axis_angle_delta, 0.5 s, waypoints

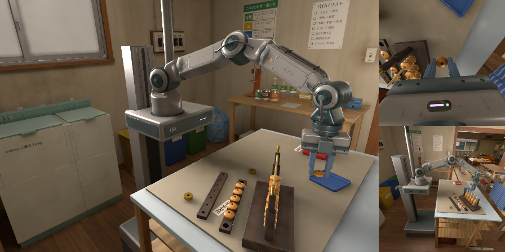R 743 -2 130, 0 -1 -100, 93 38 0, 29. Base. Camera 901 -669 489, -68 66 -33, 70 71 -4

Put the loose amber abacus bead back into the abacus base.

position: -5.3 -9.9 8.2; rotation: 0.70 0.71 -0.02 0.3; gripper: 1.1
base: 0.0 0.0 0.0
